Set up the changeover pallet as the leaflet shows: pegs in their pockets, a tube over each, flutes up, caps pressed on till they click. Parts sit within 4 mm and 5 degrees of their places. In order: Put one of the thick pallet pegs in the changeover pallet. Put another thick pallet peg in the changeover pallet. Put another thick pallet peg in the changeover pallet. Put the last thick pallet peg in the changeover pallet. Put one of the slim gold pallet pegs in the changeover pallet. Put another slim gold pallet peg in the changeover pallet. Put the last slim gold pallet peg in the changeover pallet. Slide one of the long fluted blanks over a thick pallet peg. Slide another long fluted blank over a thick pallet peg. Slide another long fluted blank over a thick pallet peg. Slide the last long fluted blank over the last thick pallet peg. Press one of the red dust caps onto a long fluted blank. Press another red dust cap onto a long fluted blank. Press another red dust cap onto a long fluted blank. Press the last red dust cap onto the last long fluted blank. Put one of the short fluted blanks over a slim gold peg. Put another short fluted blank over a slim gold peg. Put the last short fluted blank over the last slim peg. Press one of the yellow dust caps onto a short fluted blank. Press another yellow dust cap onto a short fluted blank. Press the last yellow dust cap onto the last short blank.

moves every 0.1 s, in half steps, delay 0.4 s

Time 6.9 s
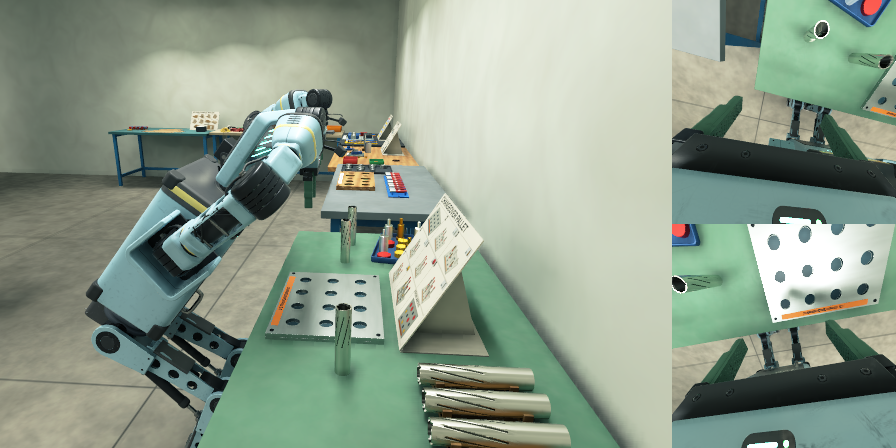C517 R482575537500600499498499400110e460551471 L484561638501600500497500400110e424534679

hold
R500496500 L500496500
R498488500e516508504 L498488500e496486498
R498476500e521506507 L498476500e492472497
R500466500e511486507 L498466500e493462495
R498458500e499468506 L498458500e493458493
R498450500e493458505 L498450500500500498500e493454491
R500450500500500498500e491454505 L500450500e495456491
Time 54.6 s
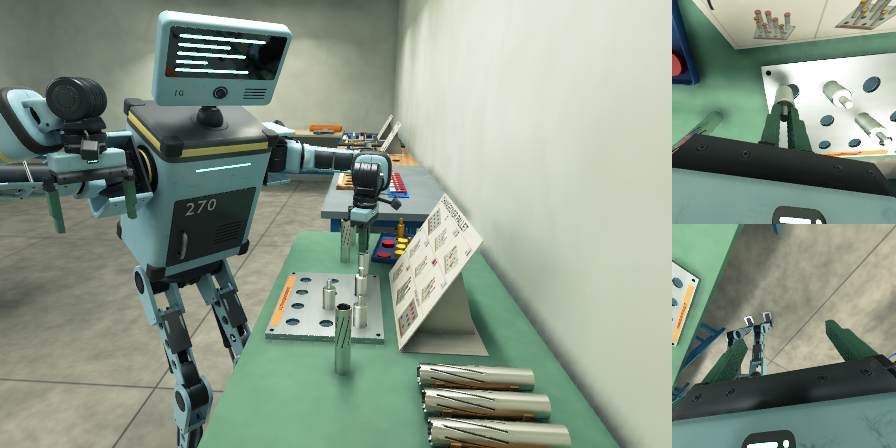C517 R392561436500600500432500427110e322539438 L519610536500600501463500407011e530559612

hold
L502506500500500502500
L502512498500500504500
L502514500
L500512500
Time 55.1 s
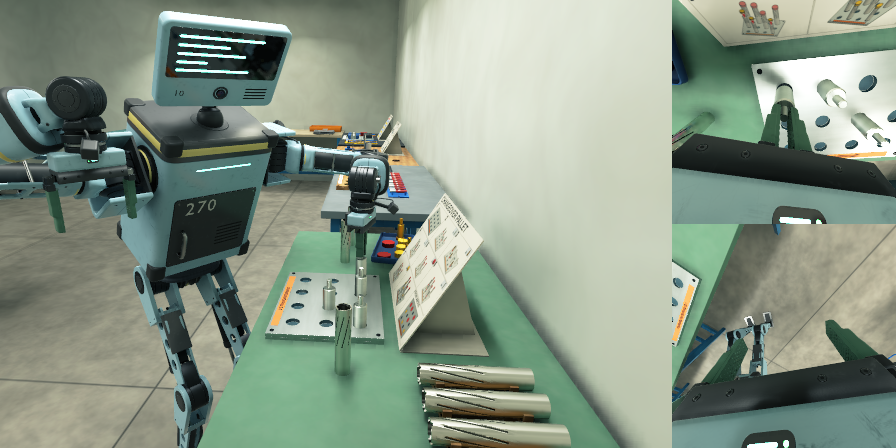C517 R392561436500600500432500427110e322539438 L519611535500600500463500407011e530560611

L500512500
L500512500
L500512500
L500510500
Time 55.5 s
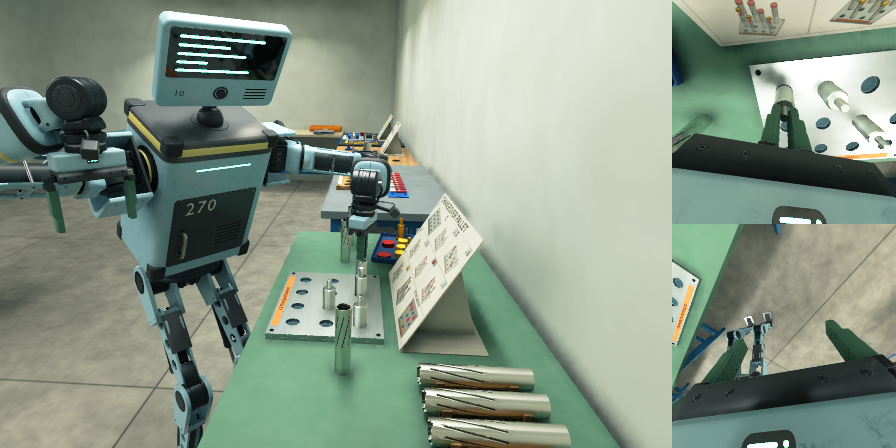C517 R392561436500600500432500427110e322539438 L519614535499600500463499407011e530561611

hold
hold
L500500500
hold
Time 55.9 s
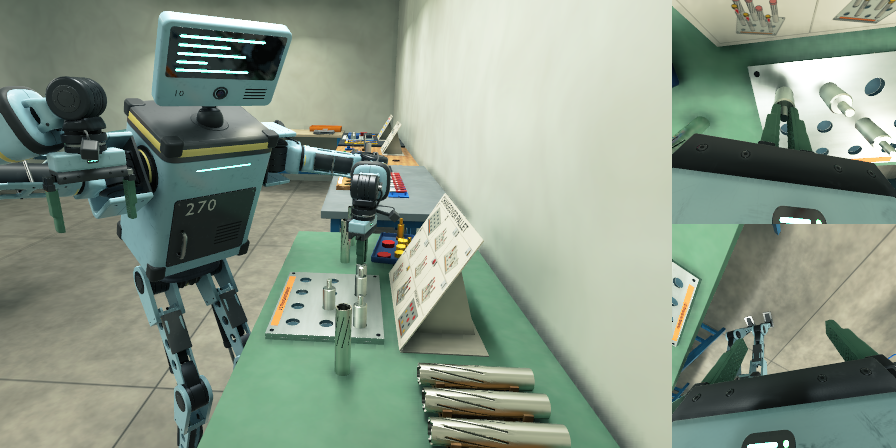C517 R392561436500600500432500427110e322539438 L519617535499600500463499407011e530562611

hold
hold
L500500500500500500513
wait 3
L500492500
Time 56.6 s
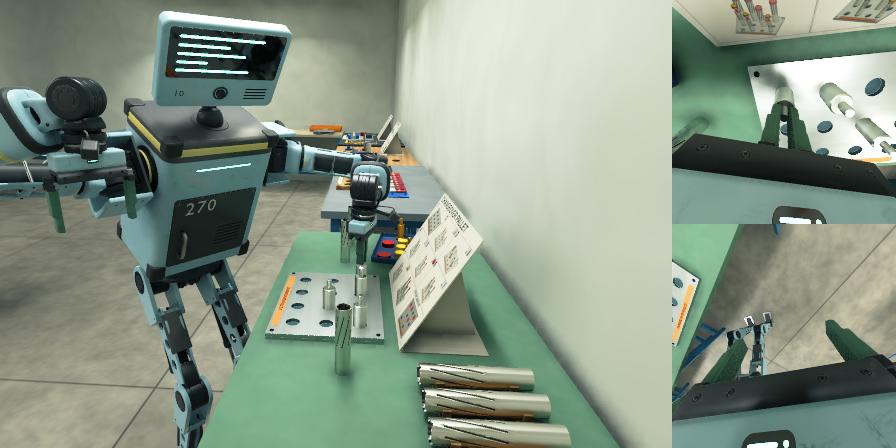C517 R392561436500600500432500427110e322539438 L519617535499600500463499407014e530562611

L500470500
L507452509500500500508
L528448532
L548460554
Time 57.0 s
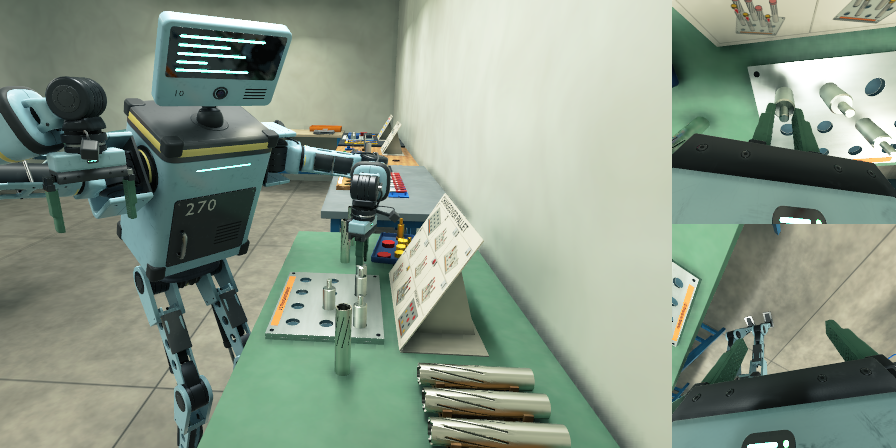C517 R392561436500600500432500427110e322539438 L519616535499600500463499407024e530562611

L562476568
L567492575
L567496575
L565496574e481484560
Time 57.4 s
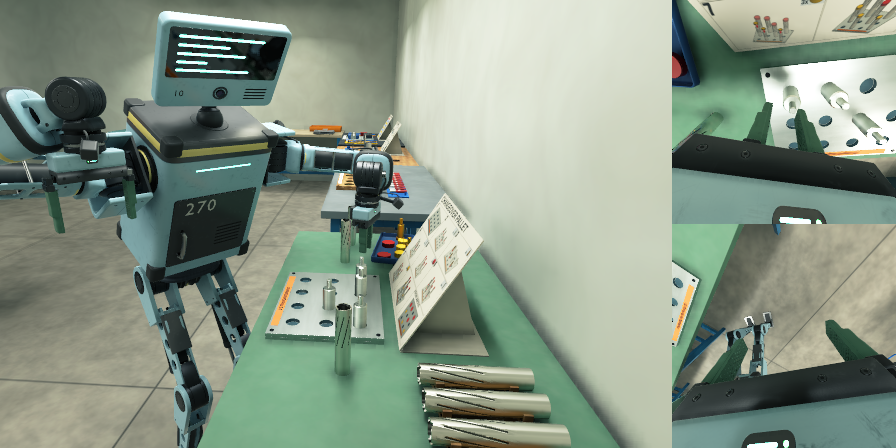C517 R392561436500600500432501427110e322539438 L525606541499600500463499407032e530558618

L567496575502500498500
L567496575
L568496573
L564496570
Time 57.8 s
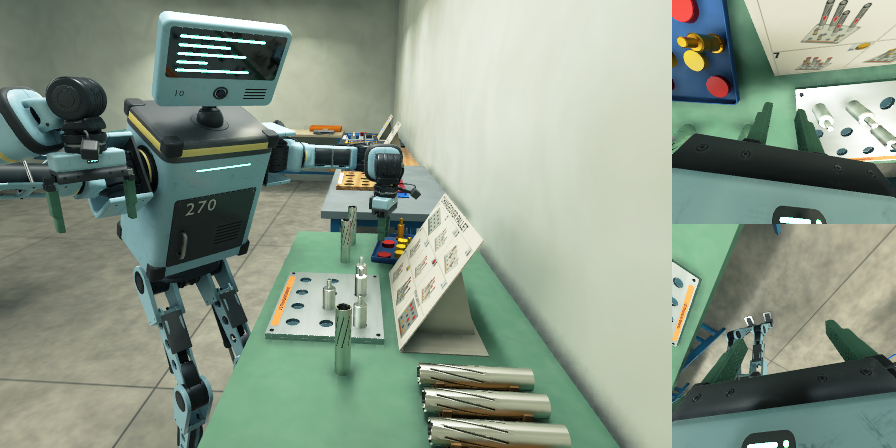C517 R392561436500600500432500427110e322539438 L540604558499600500463499407032e525555633

L557500563500500498500
L544504550
L530512534
L514516516
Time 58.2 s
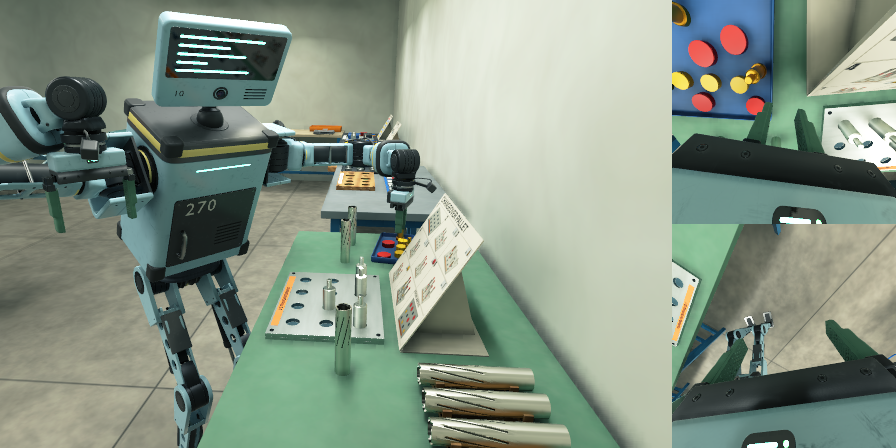C517 R392561436500600500432500427110e322539438 L554603575499600500463500407032e521554643

L505510507
hold
hold
L498518500
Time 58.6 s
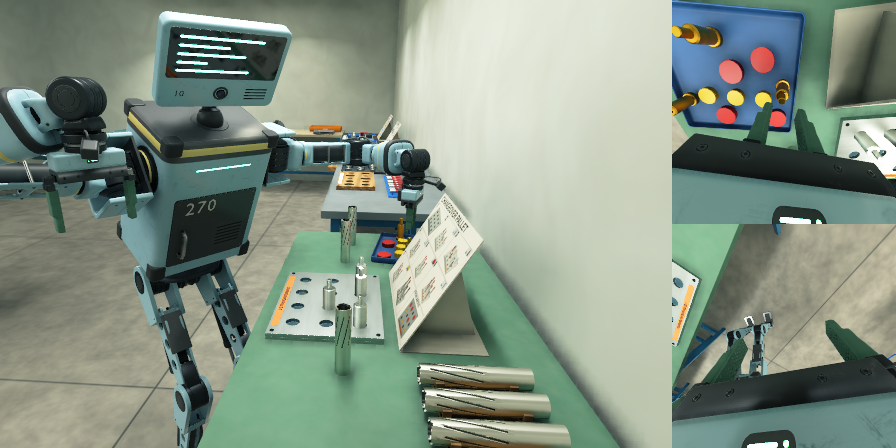C517 R392561436500600500432500427110e322539438 L561605583500600500463500407032e519554646

L498536500
L498542500
L498542500
L498532498
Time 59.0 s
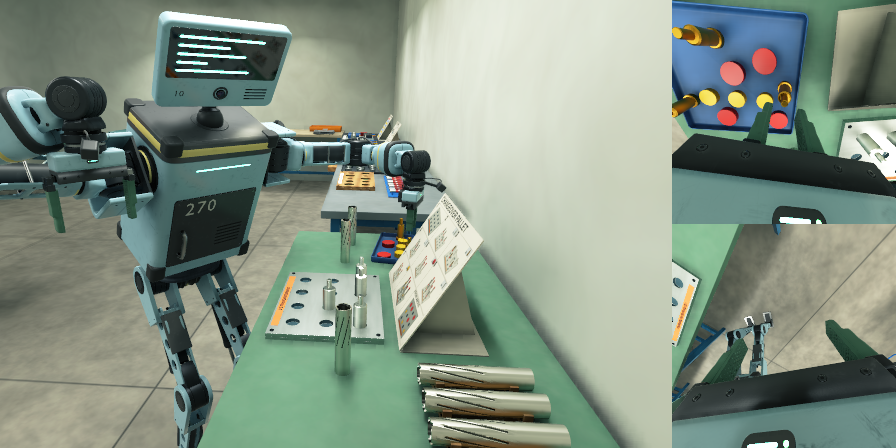C517 R392561436500600500432500427110e322539438 L561607583500600500463500407032e519554647

L498522498
L500510500
hold
hold
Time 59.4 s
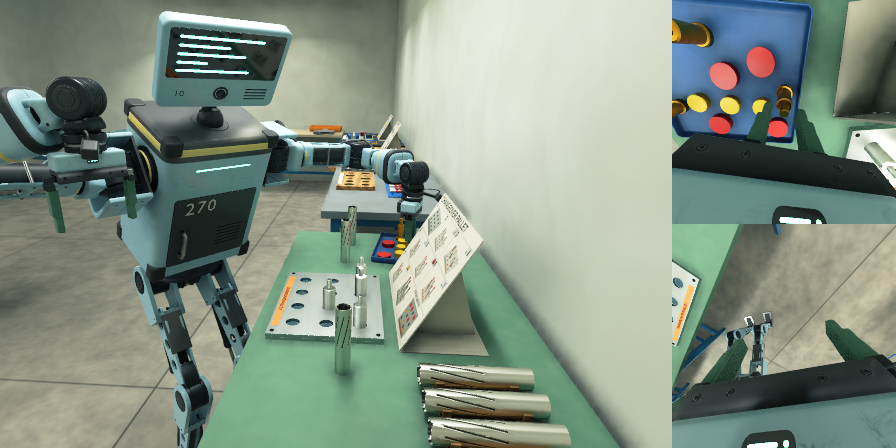C517 R392561436500600500432500427110e322539438 L561616583500600501463501407032e519556646

L500500500500500500468
hold
hold
hold
hold
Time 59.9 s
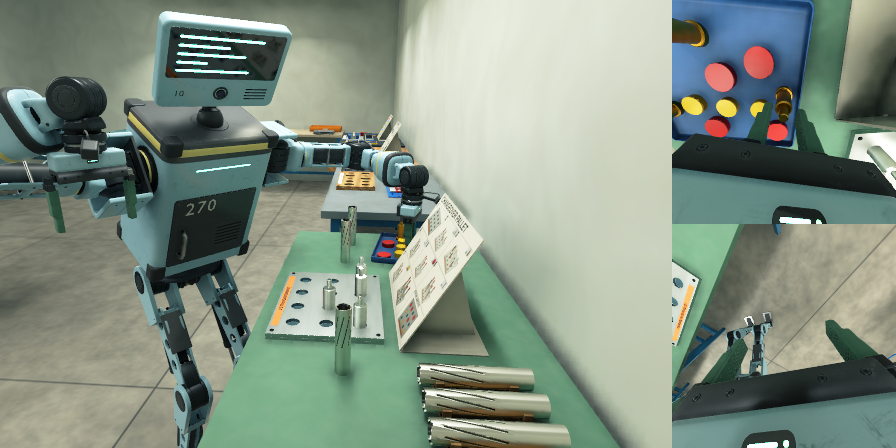C517 R392561436500600500432500427110e322539438 L561617583500600500463501407031e519556646

hold
hold
hold
L500474500
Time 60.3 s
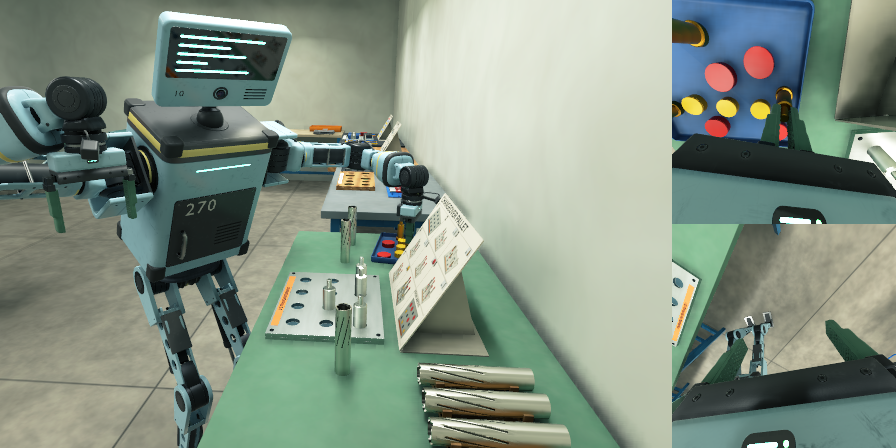C517 R392561436500600500432500427110e322539438 L561617583500600500463501407011e519556646

L496446498
L482428486e502480498
L461424469500502500500
L443436455500504500500
L430456445
L425466438500504500500
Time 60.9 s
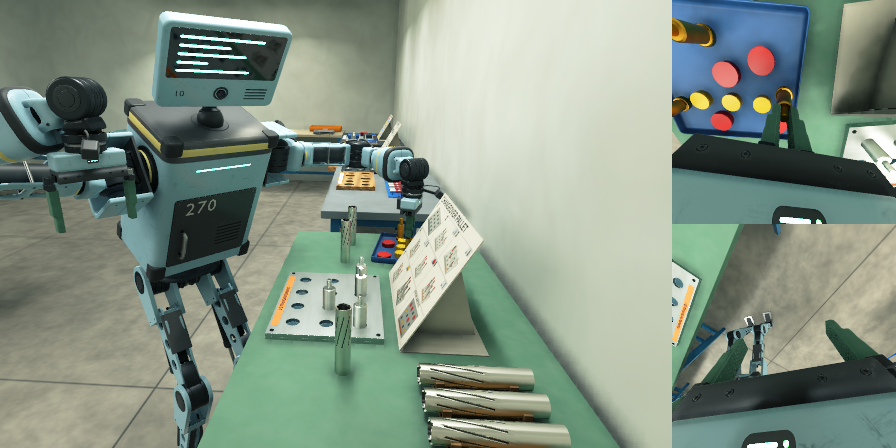C517 R392560436500600500432500427110e322539438 L559607581500600500463500407011e519554647

L421474438
L419478438500504502500
L421480436500504502500e522494448
L423484434500504500500e524492438
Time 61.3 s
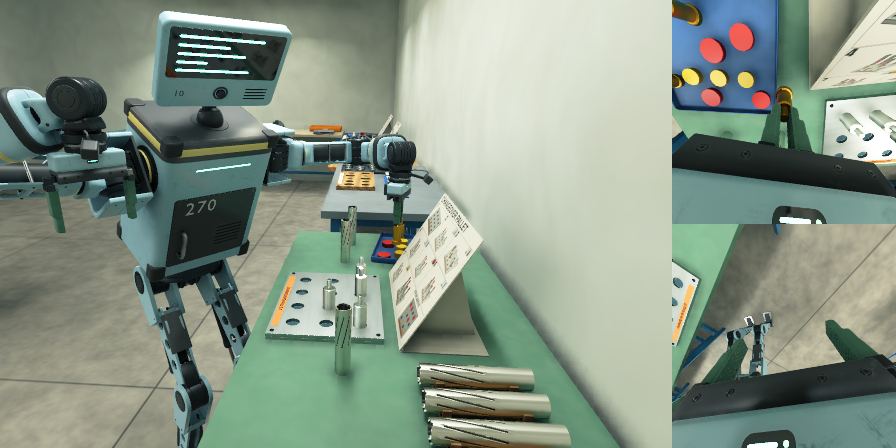C517 R392561436500600500432500427110e322539438 L545596570501600500461501408011e522552642

L426486432500504500500e523492428
L426490429500504502500
L429492425500504500500
L431498423500504500500
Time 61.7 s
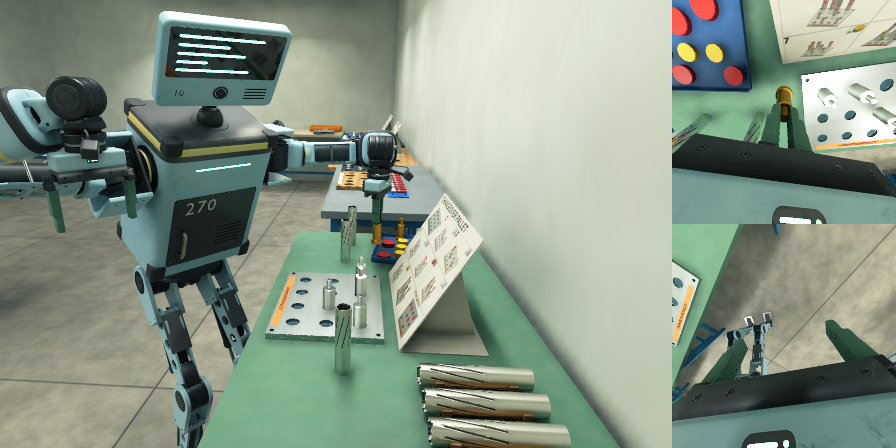C517 R392561436500600500432500427110e322539438 L527592555501600500458501409011e527552630

L435500422498504500500
L437504420498504500500
L440508416500504500500e494498397
L444512415500504500500e488496400
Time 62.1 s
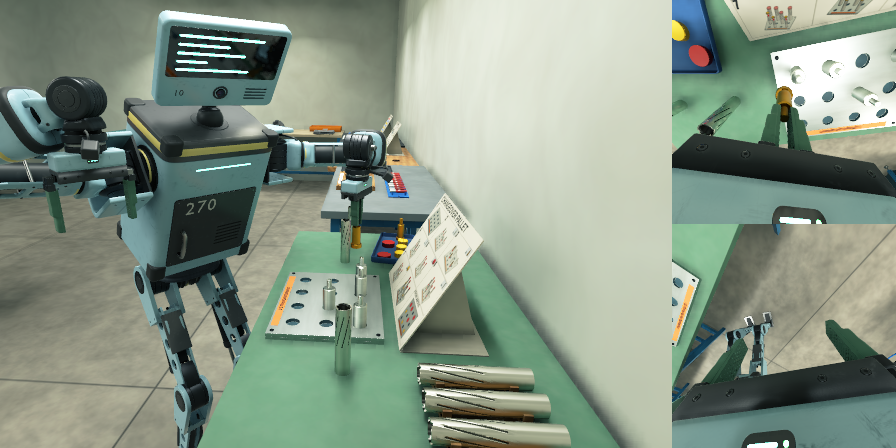C517 R392561436500600500432500427110e322539438 L511590539500600501455501410011e531551610

L448514413498504500500
L450518413498504500500
L452520412
L455522410500504500500
